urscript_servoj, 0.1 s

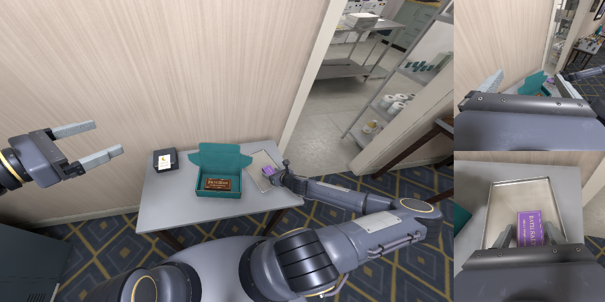R joints 86 71 54 116 16 -20 69, 472 -345 22, 75 18 -64, 23 -97 0, 70. L joints 5 -26 -12 117 53 62 88, 353 204 525, 63 -73 -25, -76 -65 -3, 110. Torso joints 577. Base. Head -12 50. Camera 46 -16 786, 63 -13 -77, -20 -98 0
servoj([1.4957, 1.2332, 0.9389, 2.0241, 0.2777, -0.3492, 1.2061]) # right
rq_move(93) # right
servoj([0.0877, -0.4593, -0.2076, 2.0500, 0.9209, 1.0908, 1.5358]) # left
rq_move(0) # left
set_torso([0.577])
set_base([0.000, 0.000, 0.0000])
set_head([-0.2019, 0.8771])

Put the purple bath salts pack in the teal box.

servoj([1.4943, 1.2339, 0.9376, 2.0204, 0.2785, -0.3466, 1.2059]) # right
rq_move(102) # right
set_base([0.000, 0.000, -0.0002])
